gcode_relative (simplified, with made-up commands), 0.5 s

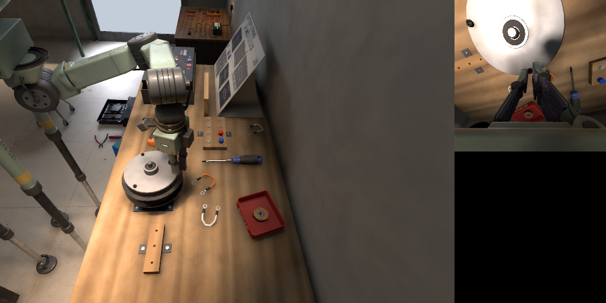R 630 -333 118, 0 0 -100, 45 89 0, 8. Camera 649 -766 636, 18 66 -73, 98 -19 7

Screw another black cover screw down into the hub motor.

G91 G1 X-3.5 Y-2.9 Z-0.2 A0.2 B-0.1 C-39.2 S5.3
